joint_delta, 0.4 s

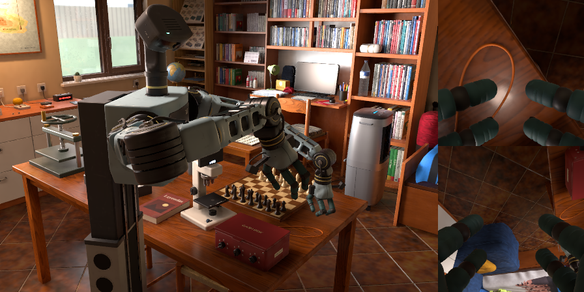R joints 115 62 -101 128 96 -68 -66, 439 -136 1146, 32 30 -90, -68 73 0, 48, tips 19 -32 131, 19 32 131, -19 32 131, -19 -32 131. L joints 74 40 -101 62 -91 65 -43, 553 309 849, 0 0 -100, 41 -91 0, 20, tips 19 18 109, 19 -18 109, -19 -18 109, -19 18 109. Torso joints 777. Base. Camera 439 -1076 1538, -18 94 -30, 98 19 0

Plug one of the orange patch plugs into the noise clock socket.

R500500500500500500500501t500500500i500500500m500500500r500500500 L416442494412491419457501t500500500i500500500m500500500r500500499 B500500500
